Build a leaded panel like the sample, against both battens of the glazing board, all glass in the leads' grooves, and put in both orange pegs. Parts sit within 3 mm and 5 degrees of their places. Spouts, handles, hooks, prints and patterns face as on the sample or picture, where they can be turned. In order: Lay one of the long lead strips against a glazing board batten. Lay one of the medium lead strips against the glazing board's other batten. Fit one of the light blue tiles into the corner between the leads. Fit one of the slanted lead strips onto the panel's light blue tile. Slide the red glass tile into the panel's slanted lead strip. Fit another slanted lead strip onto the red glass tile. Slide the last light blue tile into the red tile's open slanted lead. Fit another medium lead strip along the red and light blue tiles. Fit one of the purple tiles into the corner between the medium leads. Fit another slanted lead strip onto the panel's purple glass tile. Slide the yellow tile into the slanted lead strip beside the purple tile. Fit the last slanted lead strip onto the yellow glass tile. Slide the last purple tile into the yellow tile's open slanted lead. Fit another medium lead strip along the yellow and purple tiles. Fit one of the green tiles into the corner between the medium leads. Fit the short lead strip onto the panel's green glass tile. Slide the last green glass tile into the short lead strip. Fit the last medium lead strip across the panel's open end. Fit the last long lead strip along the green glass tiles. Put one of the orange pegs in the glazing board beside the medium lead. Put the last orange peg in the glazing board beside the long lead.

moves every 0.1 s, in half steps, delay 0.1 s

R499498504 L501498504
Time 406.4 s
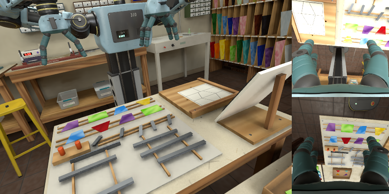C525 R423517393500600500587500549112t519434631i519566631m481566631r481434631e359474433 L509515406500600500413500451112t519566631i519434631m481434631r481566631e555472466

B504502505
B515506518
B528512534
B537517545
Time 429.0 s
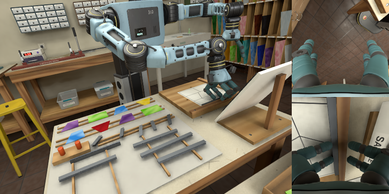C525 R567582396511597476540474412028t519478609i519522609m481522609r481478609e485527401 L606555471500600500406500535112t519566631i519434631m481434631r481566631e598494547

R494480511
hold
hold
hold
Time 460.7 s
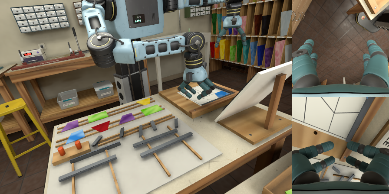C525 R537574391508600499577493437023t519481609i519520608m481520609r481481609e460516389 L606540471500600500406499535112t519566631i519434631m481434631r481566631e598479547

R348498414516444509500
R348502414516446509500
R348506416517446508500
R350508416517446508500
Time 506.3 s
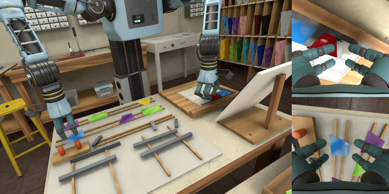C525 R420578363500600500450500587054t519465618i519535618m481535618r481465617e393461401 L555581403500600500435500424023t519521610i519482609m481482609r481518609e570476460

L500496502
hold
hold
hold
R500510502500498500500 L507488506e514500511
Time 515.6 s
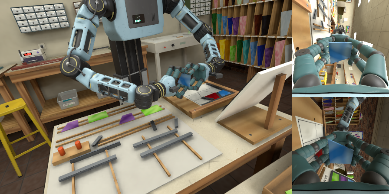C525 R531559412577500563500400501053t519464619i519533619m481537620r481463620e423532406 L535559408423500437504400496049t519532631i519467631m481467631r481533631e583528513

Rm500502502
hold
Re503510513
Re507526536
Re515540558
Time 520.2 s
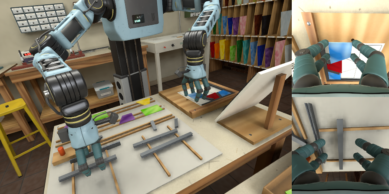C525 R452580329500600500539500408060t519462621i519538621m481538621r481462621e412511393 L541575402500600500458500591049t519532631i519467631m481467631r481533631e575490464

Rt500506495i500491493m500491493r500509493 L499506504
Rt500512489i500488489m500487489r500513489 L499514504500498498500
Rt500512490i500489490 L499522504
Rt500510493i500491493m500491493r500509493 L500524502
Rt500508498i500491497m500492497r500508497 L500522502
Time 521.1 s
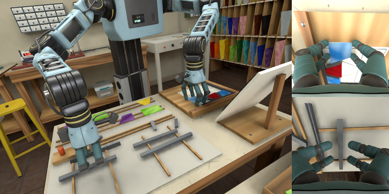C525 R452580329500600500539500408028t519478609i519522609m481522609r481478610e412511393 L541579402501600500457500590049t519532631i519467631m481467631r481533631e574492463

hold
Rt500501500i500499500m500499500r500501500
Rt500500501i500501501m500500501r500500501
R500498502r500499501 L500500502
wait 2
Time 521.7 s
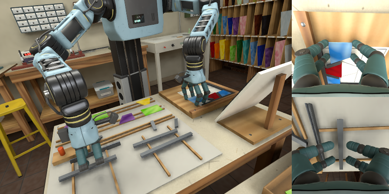C525 R452580329500600500539500408022t519481609i519519609m481519609r481481609e412511393 L541579402501600500457500590049t519532631i519467631m481467631r481533631e574492463

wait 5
Lt500496500
Lt500498500i500503500m500503500r500497500
Lt500501500i500499500m500499500r500501500
Lt500502500i500498500m500497500r500503500
Lt500504500i500496500m500496500r500504500
Lt500503500i500497500
Lm500498500
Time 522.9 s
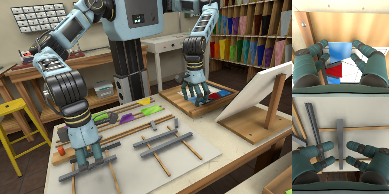C525 R452580329500600500539500408022t519481609i519519609m481519609r481481609e412511393 L541579402501600500457500590052t519534631i519465631m481465631r481534631e574492463

L501498504t500502500
Lr500502500
L501498504498500500500r500502500
L499500504494500499500
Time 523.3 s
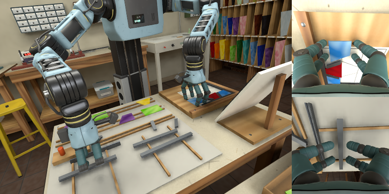C525 R452580329500600500539500408022t519481609i519519609m481519609r481481609e412511393 L541579402501600500457500590057t519536631i519463631m481463631r481536631e574492463

L499498504489500496500
L499494506481500492500
L499492506478502489500
L499492506476502489500t500499500
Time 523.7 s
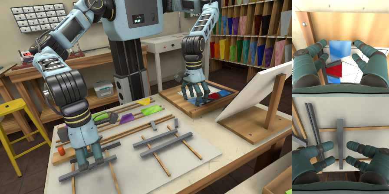C525 R452580329500600500539500408022t519481609i519519609m481519609r481481609e412511393 L541579402503600495457505590058t519537631i519463631m481463631r481537631e575491464

L507494497480502490500
L515496487r500499500
L521498476493500496500
L522498472
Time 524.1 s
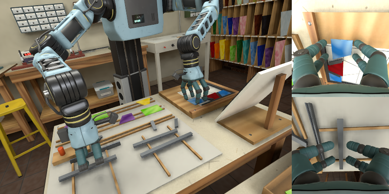C525 R452580329500600500539500408022t519481609i519519609m481519609r481481609e412511393 L541578401508598484459517590058t519537631i519463631m481463631r481538631e577488465

L519500475
L514500480r500498501
L511500486
hold
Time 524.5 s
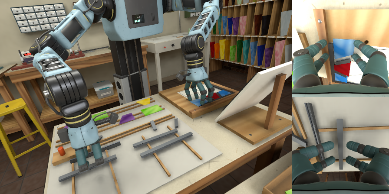C525 R452580329500600500539500408022t519481609i519519609m481519609r481481609e412511393 L545578397508598483459518589057t519537631i519463631m481463631r481538631e576489465

L501500504
L495498515r500498500
L492490521
L492482519
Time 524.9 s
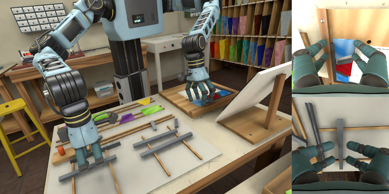C525 R452580329500600500539500408022t519481609i519519609m481519609r481481609e412511393 L545578396508598483459519589057t519537631i519463631m481463631r481536632e576489465

L495478513
Lr500501500
L499492506
Lt500501500
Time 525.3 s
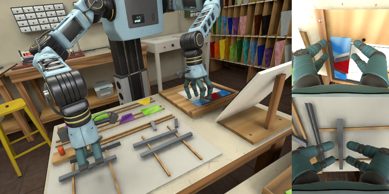C525 R452580329500600500539500408022t519481609i519519609m481519609r481481609e412511393 L544575399508598483459519589057t519537631i519463631m481463631r481536631e578487465

hold
hold
R498510502498498500500 L506492509
R494522501498496500500 L513486515
R494530501 L522476523
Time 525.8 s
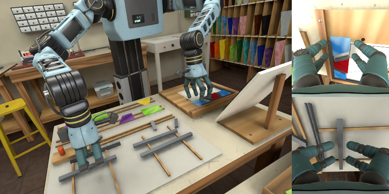C525 R452580329500600500539500408022t519481609i519519609m481519609r481481609e412511393 L544575399508598483459519589058t519537631i519463631m481463631r481536631e578487466

R494530501 L529470528
R497522504 L527472528
L524476523
hold
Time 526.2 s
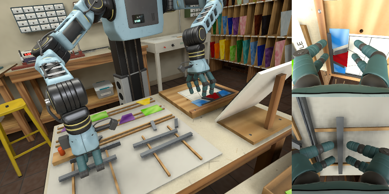C525 R451585328500600500540500408022t519481609i519519609m481519609r481481609e413513393 L548571402508598483459519589058t519537631i519463631m481463631r481537631e583484469

L506492509
R500498502
hold
hold
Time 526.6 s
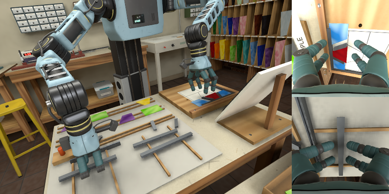C525 R451586328500600500540500408022t519481609i519519609m481519609r481481609e413513393 L550569404508598483459519589058t519537631i519463631m481463631r481537631e584482471

hold
Rt500505500i500495500m500495500r500505500
hold
Rt500505500
Rt500505499i500495500m500495500r500505500
Rt500505500i500495501m500495501r500505501
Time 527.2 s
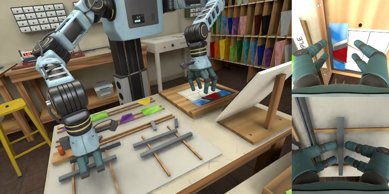C525 R451586328500600500540500408013t519486609i519515609m481515609r481485609e413513393 L550569404508598483459519589058t519537631i519463631m481463631r481537631e584482471

Rt500505500i500495500r500505500
Rt500505500i500495500m500495500r500505500
Rt500499500i500500499m500500499r500505500
Rt500499500i500501500m500501500r500505500
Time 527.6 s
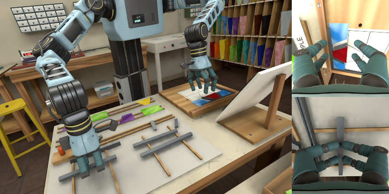C525 R451585328500600500540500408003t519491609i519510609m481510610r481490609e413513393 L550569404508598483459519589058t519537631i519463631m481463631r481537631e584482471

Rt500501499i500499499m500498499r500501499
Rt500504498i500496498m500495498r500502498
Rt500505498i500494497m500494497r500503497
hold
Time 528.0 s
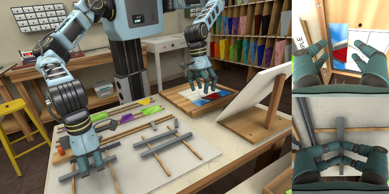C525 R451585328500600499540500408001t519492608i519509608m481510609r481493609e413513393 L550569404508598483459519589058t519537631i519463631m481463631r481537631e584482471

hold
R499484504 L511496517500496500500
R501466504 L524492531502490502500
R508436510 L547488559504482503500
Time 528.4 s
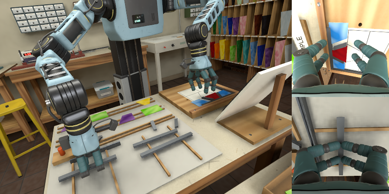C525 R451585328500600500540500409000t519493609i519509609m481509609r481493609e413513393 L550569404508598483459519589058t519537631i519463631m481463631r481537631e585482471

R524418523 L567482583505474505500
R557426550 L586478609505466507500
R594448580 L601474627507458507500
R620470602e510512502 L610472639508454510500e563470639
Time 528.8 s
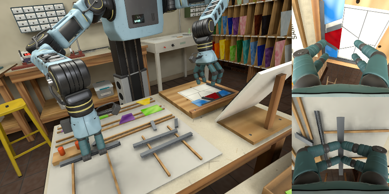C525 R456574332500600499540499408000t519493609i519509609m481509609r481493609e410510393 L561566417508599486445516582058t519537631i519463631m481463631r481537631e593479481

R632484613e532532502 L614472644508452510500
R633488617 L613472646508452510500
R637490618500498498500 L613470646511452508500
R637490618 L613470646511452508500
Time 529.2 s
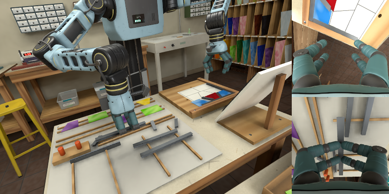C525 R477571349499600499540499408000t519493609i519509609m481509609r481493609e413513393 L579562439506599492425510566058t519537631i519463631m481463631r481537631e602475505

R637492618 L612472643511452508500
R636494615 L604474631509456508500
R636496615 L591478616509462508500
R636496615 L569482590507470506500
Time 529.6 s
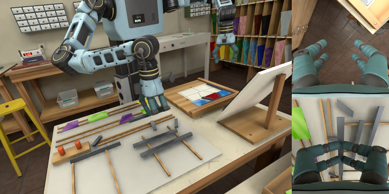C525 R499570367500600499541499409000t519493609i519509609m481509609r481493609e425522394 L597557461502600497411503546058t519537631i519463631m481463631r481537631e603475531

R636498615 L548488565505478503500
R636500615 L527492538
R636502613 L512496519502494500500
R634504615500498498500
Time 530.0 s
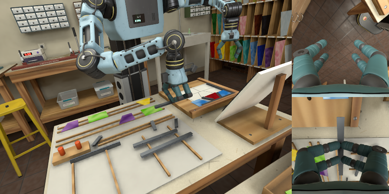C525 R521570385499600499541499409000t519493609i519509609m481509609r481493609e444528397 L605555471500600499406500535058t519537631i519463631m481463631r481537631e599477544

R634506615
R632506615
R628508612e625482556
R615514599
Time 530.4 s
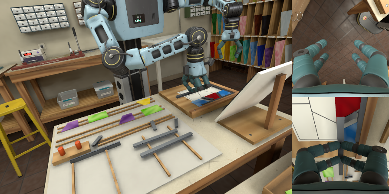C525 R543572403499600499541500409000t519493609i519509609m481509609r481493609e465530404 L605555471500600500406500535058t519537631i519463631m481463631r481537631e599477544

R593522582
R562532556
R532536531
R510528512
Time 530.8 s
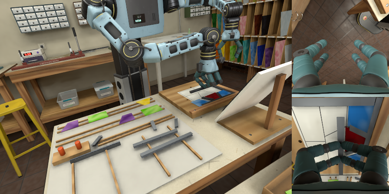C525 R557575415499600499542499409000t519493609i519509609m481509609r481493609e481526413 L605555471500600500406500535058t519537631i519463631m481463631r481537631e599477544

hold
R496508499
hold
R498500500
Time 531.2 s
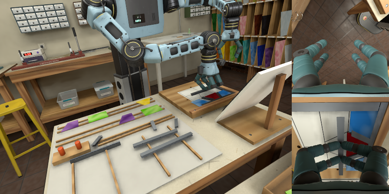C525 R559578416500600499542499409000t519493609i519509609m481509609r481493609e482527414 L605555471500600500406500535058t519537631i519463631m481463631r481537631e599477544

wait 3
R496498499 L496496499
R495498497 L495496497
hold
hold
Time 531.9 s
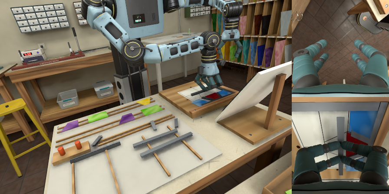C525 R559578416500600499542499409000t519493609i519509609m481509609r481493609e482527414 L605555471500600500406500535058t519537631i519463631m481463631r481537631e599477544

hold
hold
R497510504
R499520506502500500500
R503524507
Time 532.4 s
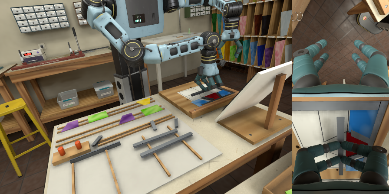C525 R559579416500600499542499409000t519493609i519509609m481509609r481493609e482527414 L605555471500600500406500535058t519537631i519463631m481463631r481537631e599477544

R505522507
R505518505
R503516505t500503497i500495496m500496498r500503498
hold
